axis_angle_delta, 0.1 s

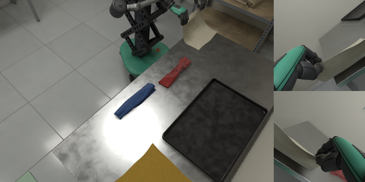R 439 -103 128, 43 4 -90, 90 10 43, 0, tips 15 48 121, 20 58 126, 4 55 125, -13 51 122, -28 52 109. L 435 100 133, 41 -6 -91, -90 8 -42, 0, tips 16 -48 121, 21 -57 126, 4 -54 125, -13 -50 121, -28 -52 109. Base. Camera 1025 -1214 1042, -39 42 -82, 73 68 0

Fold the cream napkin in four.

right position: -0.1 0.0 0.2; rotation: -0.01 0.98 -0.18 0.2; gripper: 0.0; thumb: 0.4 1.6 -0.8; index: 0.0 -1.7 -0.7; middle: 0.0 -0.5 -0.3; ring: 0.0 0.0 0.0; little: 0.0 0.0 0.0
left position: -0.1 0.0 0.1; rotation: -0.22 0.95 -0.20 0.4; thumb: 0.3 -1.8 -0.9; index: -0.1 1.7 -0.7; middle: 0.1 0.5 -0.3; ring: 0.0 0.0 0.0; little: 0.0 0.0 0.0
base: 0.0 0.0 0.0
